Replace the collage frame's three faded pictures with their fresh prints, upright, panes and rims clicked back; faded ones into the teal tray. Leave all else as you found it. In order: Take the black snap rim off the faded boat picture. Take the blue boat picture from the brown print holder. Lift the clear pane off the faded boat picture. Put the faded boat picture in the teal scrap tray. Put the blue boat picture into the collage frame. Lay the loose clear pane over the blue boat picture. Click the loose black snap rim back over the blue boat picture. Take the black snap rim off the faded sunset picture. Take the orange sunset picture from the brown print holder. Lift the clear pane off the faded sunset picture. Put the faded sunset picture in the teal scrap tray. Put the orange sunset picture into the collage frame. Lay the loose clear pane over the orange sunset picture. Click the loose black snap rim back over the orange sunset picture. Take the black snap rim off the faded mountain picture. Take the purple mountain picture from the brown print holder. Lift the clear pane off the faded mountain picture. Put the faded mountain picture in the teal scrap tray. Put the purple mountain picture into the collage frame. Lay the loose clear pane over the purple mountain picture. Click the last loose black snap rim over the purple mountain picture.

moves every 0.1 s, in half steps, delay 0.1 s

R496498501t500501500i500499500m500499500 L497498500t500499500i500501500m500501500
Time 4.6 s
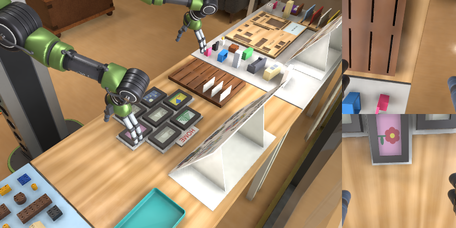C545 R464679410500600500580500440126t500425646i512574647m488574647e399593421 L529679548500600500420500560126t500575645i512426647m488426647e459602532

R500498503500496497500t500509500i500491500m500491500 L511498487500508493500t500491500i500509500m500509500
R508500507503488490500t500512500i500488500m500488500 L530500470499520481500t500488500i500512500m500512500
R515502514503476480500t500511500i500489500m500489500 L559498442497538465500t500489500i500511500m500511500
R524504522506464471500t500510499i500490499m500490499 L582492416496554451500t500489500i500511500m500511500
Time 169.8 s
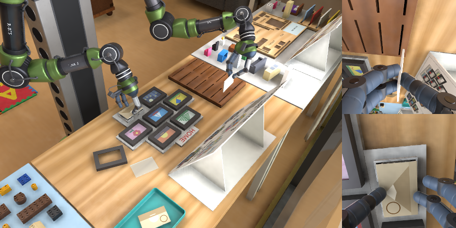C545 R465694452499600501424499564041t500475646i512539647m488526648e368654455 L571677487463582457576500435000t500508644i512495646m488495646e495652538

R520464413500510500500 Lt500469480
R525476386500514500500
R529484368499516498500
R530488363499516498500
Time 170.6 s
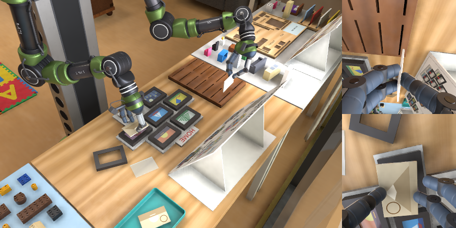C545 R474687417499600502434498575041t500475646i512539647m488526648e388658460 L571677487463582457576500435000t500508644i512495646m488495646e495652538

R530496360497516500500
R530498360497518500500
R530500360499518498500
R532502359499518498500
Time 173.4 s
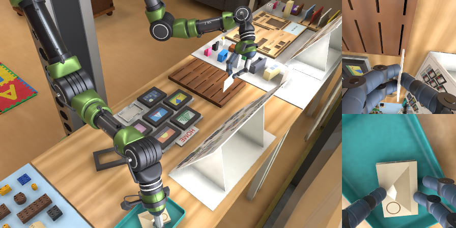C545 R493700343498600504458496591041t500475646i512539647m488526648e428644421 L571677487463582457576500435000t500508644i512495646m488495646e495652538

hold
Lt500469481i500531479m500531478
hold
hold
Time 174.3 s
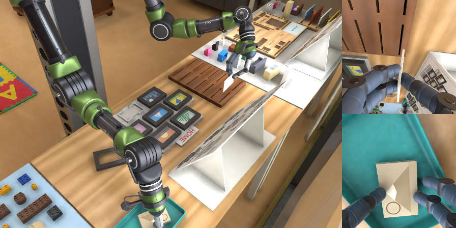C545 R493699343498600503458496591044t500473646i512541647m488528648e428644421 L571677487463582457576500435000t500508644i512495646m488495646e495652538

R492440513t500486500i500510500m500514499
R484432539t500488500i500507500m500512499
R475430566i500502500m500508499
R464436596i500497500m500502499
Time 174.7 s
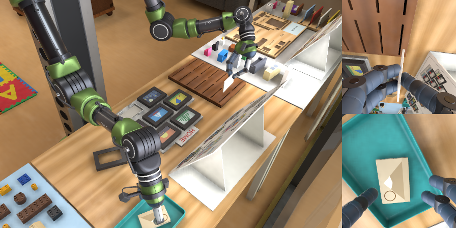C545 R491689347498600503458496591066t500461646i512548647m488539648e426646424 L571677487463582457576500435000t500508644i512495646m488495646e495652538

R460442617i500494500
R461450631495492496500i500493500
R470456640487484492500i500494500
R483464645479476488500
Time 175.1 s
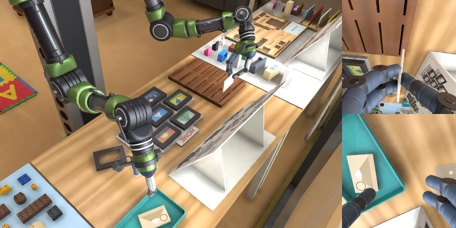C545 R485681366500600500455500589063t500460646i512541647m488539647e417653437 L571677487463582457576500435000t500508644i512495646m488495646e495652538

R500470647474470485500 L497498500
R518476648471466482500 L488500494502498506500
R531482646468466481500 L475500486502498513500
R540488645468464481500 L456504475506496525500
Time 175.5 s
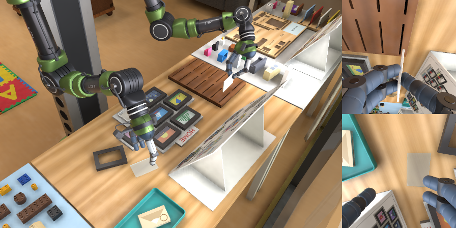C545 R487676389510598485442518579062t500460646i512540647m488539647e403658452 L569677486461582457576502436000t500508644i512495646m488495646e495652538

R546490643468464481500 L441504464509494536500
R549492643468464481500 L429506455511492542500
R551492642470464480500 L423506453513492545500
R551492642470464480500 L420506453513492548500
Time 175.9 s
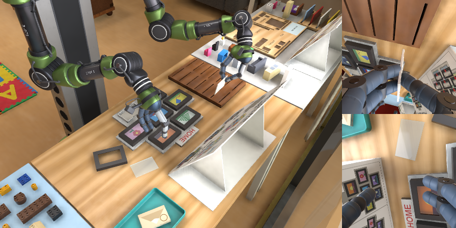C545 R495675411524593471431537562062t500460646i512540647m488539647e391658458 L559678480447574459576521439000t500508644i512495646m488495646e494652536

R550492640470464480500 L420506453513490548500
R552492641468464481500 L418508454514490549500
R551494639467464479500 L417508452514492549500
R551494639468464481500 L418508454513492548500
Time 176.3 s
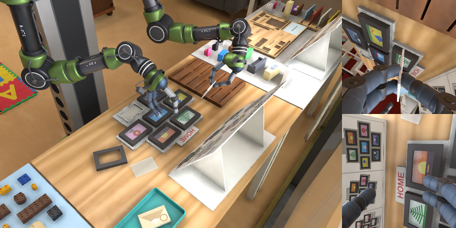C545 R504673433539583461426554540062t500460646i512540647m488539647e385658457 L546679472430560461570545445000t500508644i512495646m488495646e493652533

R549494636470466480500 L420508453513492548500
R545494624474468482500 L425508456511492544500
R539496606476472485500 L431506461510492540500
R528496581482478489500 L446504471508494531500
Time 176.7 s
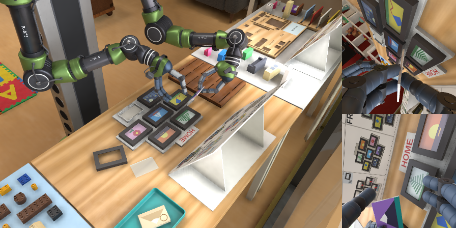C545 R511672453554572457427565518062t500460646i512540647m488539647e387658455 L534680465419544461559565451000t500508644i512495646m488495646e491652531

R520496557487484492500 L460502480507496522500
R511498534 L476502488
R505498516498496497500 L488500494
hold
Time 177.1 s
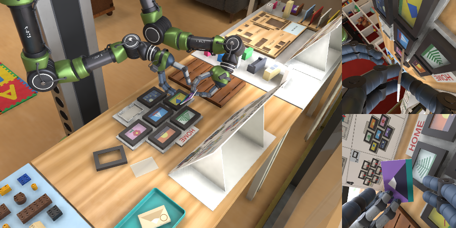C545 R514672460559568457428569509062t500460646i512540647m488539647e388658455 L529680462416537461553572454000t500508644i512495646m488495646e490653531

hold
hold
R505508494
R512518489503500500500
R520526483
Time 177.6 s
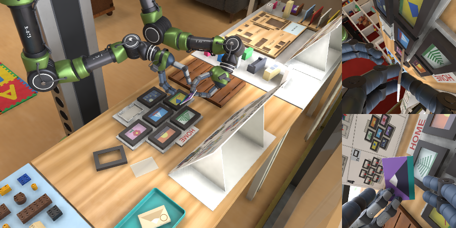C545 R515672460560568457428569509062t500460646i512540647m488539647e389658455 L529680462416537461553572454000t500508644i512495646m488495646e490653531

R521530482503500500500
R520528483
R516524485
R513516488
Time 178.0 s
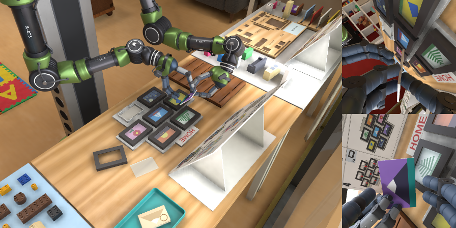C545 R518677457559569458428569510062t500460646i512540647m488539647e391658456 L529680462416537461553572454000t500508644i512495646m488495646e490653531

R508512491
R505506494
hold
R500500500
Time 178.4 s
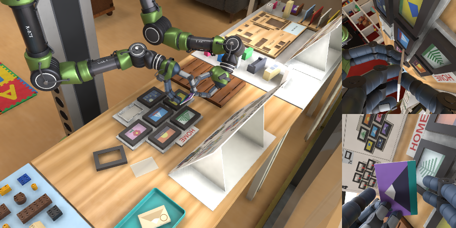C545 R520679455559569458428569510062t500460646i512540647m488539647e391658456 L529680462416537461553572454000t500508644i512495646m488495646e490653531

hold
hold
Rt500516500m500482500
hold
hold
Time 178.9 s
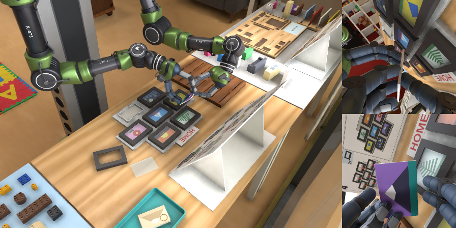C545 R520679456560569458428569510052t500466646i512540647m488532647e392658456 L529680462416537461553572454000t500508644i512495646m488495646e490653531

Rt500512499m500489499
Rt500511498m500487497
Rt500513497m500483495
Rt500514496m500479493
Rt500515494m500475491
Rt500516493m500474491
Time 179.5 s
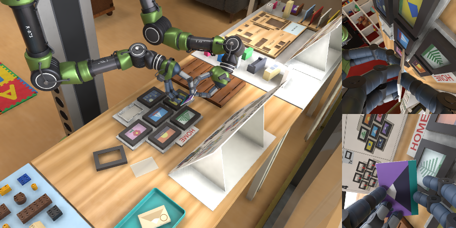C545 R520679456560568458428569510042t500474646i512540647m488526648e391658456 L529680462416537461553572454000t500508644i512495646m488495645e490653531

hold
hold
hold
Lt500476487i500525485m500524486
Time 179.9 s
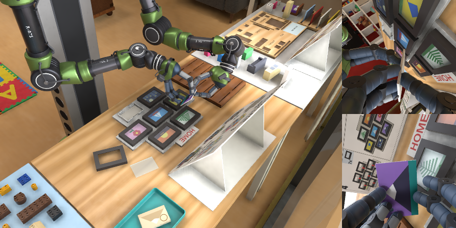C545 R520679456559569458428569510042t500474645i512540647m488526648e391658456 L529680462416537461553572454000t500508645i512495646m488495646e490653531

Lt500491496i500509496m500509496
Lt500501500i500499500m500499500
Lt500502500i500498500m500498500
Lt500503500i500497500m500497500
Lt500503499i500496499m500496499
Lt500509500i500490500m500491500
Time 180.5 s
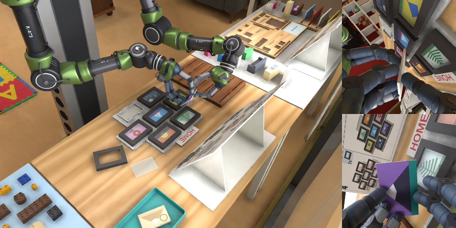C545 R520679456560569458428569510042t500475645i512540647m488527648e391658456 L529680462416537461553572454004t500512645i512491646m488492646e490653531

hold
Lt500505501m500493501
hold
Li500499500
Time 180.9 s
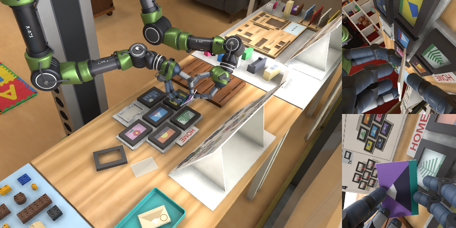C545 R520679456560569458428569510042t500475645i512540647m488527648e391658456 L529680462416537461553572454019t500519645i512482647m488483647e490653531

hold
L498498501
L505496504
L516492508
L528486514
L540480520
L551476525
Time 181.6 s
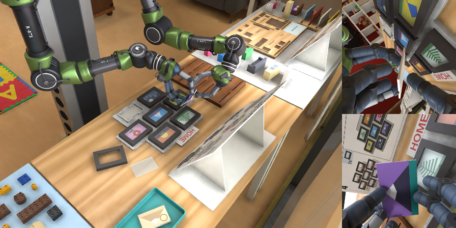C545 R520679456560569458428569510042t500475645i512540647m488527648e391658456 L532679463416537461553572454019t500519645i512482647m488483647e493652530

R496500501503500500500 L558472527
R484502499506502505500 L551474525
R470504497512506509500 L540480520
R450508497519512516500
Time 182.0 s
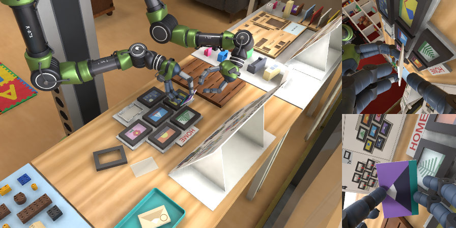C545 R519680455558570459427567512042t500475645i512540647m488527648e391658456 L541675467416537461553572454019t500519645i512482647m488483647e499649530

R433510497525518524500 L509492506
R420514497532522529500 L501496502500500500500
R415516496534522532500
R413518497534524532500
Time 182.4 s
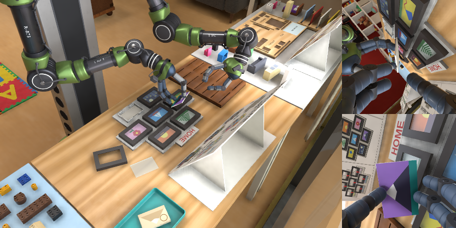C545 R509682455546582465422556527041t500475645i512540647m488527648e387658455 L543674469416537461553572454019t500519645i512482647m488483647e500649530

R413518497534524532500
R412518496534524532500
R412518496535522534500
R414518495535522534500
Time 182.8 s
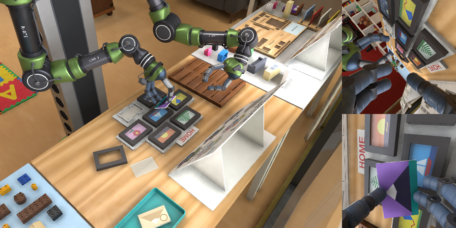C545 R495685454527593476418535546041t500475645i512540647m488527648e384657455 L543674468416537461553572454019t500519645i512482647m488483647e500649530

R414518495535522534500
R414518495534524532500
R411518494531522529500
R408520496523516520500
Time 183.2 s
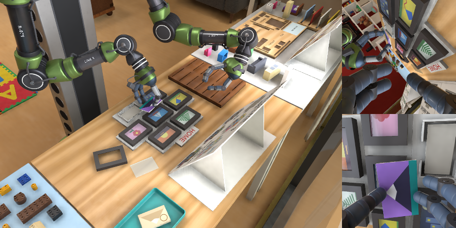C545 R481688454507599493421510560041t500475645i512540647m488527648e380657455 L543674468416537461553572454019t500519645i512482647m488483647e500649530

R408520496
R422518499
R442512499
R466506501
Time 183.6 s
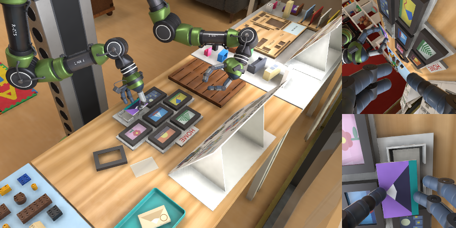C545 R468691453500600500424500565041t500475645i512540647m488527648e369655454 L543674468416537461553572454019t500519645i512482647m488483647e500649530

R483502500
hold
hold
hold
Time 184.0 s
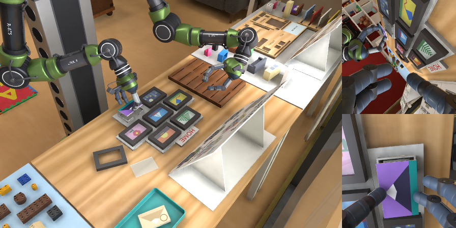C545 R465692453500600500424500565041t500475645i512540647m488527648e367654454 L543674468416537461553572454019t500519645i512482647m488483647e500649530

R503512500502500496500
R506522501504498495500
R506528501504498495500
R503524500
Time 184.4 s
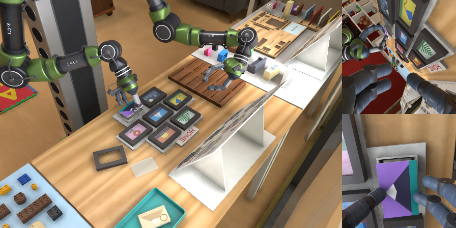C545 R466695453502600502423500564041t500475645i512540647m488527648e366654454 L543674468416537461553572454019t500519645i512482647m488483647e500649530

R499516498
R494510499
R492506499
R490504500
